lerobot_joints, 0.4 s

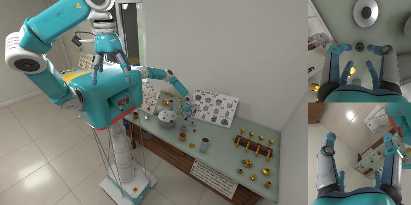R joints 150 56 -107 68 143 -115 -46, 365 -209 787, 0 0 -100, 0 100 0, 126, tips 0 -73 123, 72 0 123, 0 72 123, -72 0 123. L joints 12 73 -47 71 -97 52 -56, 309 620 60, 0 1 -100, 62 -78 -1, 51, tips 0 32 123, 32 0 123, 0 -32 123, -32 0 123. Torso joints 601. Base. Camera 753 -483 970, -51 66 -55, 79 61 0
{"right_j1.pos": 149.6, "right_j2.pos": 55.6, "right_j3.pos": -106.5, "right_j4.pos": 68.4, "right_j5.pos": 143.2, "right_j6.pos": -115.2, "right_j7.pos": -46.3, "right_grip.pos": 100, "right_thumb_x.pos": 0.0, "right_thumb_y.pos": -72.6, "right_thumb_z.pos": 123.2, "right_index_x.pos": 72.4, "right_index_y.pos": 0.0, "right_index_z.pos": 123.3, "right_middle_x.pos": 0.0, "right_middle_y.pos": 72.4, "right_middle_z.pos": 123.3, "right_ring_x.pos": -72.4, "right_ring_y.pos": 0.0, "right_ring_z.pos": 123.3, "left_j1.pos": 12.1, "left_j2.pos": 72.5, "left_j3.pos": -46.9, "left_j4.pos": 70.7, "left_j5.pos": -97.4, "left_j6.pos": 52.1, "left_j7.pos": -55.6, "left_grip.pos": 40, "left_thumb_x.pos": 0.0, "left_thumb_y.pos": 32.1, "left_thumb_z.pos": 122.9, "left_index_x.pos": 31.9, "left_index_y.pos": 0.0, "left_index_z.pos": 123.0, "left_middle_x.pos": 0.0, "left_middle_y.pos": -32.2, "left_middle_z.pos": 123.1, "left_ring_x.pos": -31.9, "left_ring_y.pos": 0.0, "left_ring_z.pos": 123.2, "t1.pos": 600.7, "forward.pos": 0.0, "left.pos": 0.0, "turn_left.pos": 0.0}

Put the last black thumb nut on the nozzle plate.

{"right_j1.pos": 149.6, "right_j2.pos": 55.5, "right_j3.pos": -106.5, "right_j4.pos": 68.4, "right_j5.pos": 143.2, "right_j6.pos": -115.2, "right_j7.pos": -46.3, "right_grip.pos": 100, "right_thumb_x.pos": 0.0, "right_thumb_y.pos": -72.5, "right_thumb_z.pos": 123.2, "right_index_x.pos": 72.3, "right_index_y.pos": 0.0, "right_index_z.pos": 123.3, "right_middle_x.pos": 0.0, "right_middle_y.pos": 72.3, "right_middle_z.pos": 123.3, "right_ring_x.pos": -72.3, "right_ring_y.pos": 0.0, "right_ring_z.pos": 123.3, "left_j1.pos": 12.7, "left_j2.pos": 70.3, "left_j3.pos": -47.4, "left_j4.pos": 67.8, "left_j5.pos": -97.9, "left_j6.pos": 51.4, "left_j7.pos": -56.9, "left_grip.pos": 34, "left_thumb_x.pos": 0.0, "left_thumb_y.pos": 27.0, "left_thumb_z.pos": 121.4, "left_index_x.pos": 24.4, "left_index_y.pos": 0.0, "left_index_z.pos": 121.0, "left_middle_x.pos": 0.0, "left_middle_y.pos": -24.7, "left_middle_z.pos": 121.1, "left_ring_x.pos": -23.8, "left_ring_y.pos": 0.0, "left_ring_z.pos": 121.2, "t1.pos": 600.7, "forward.pos": 0.0, "left.pos": 0.0, "turn_left.pos": 0.0}
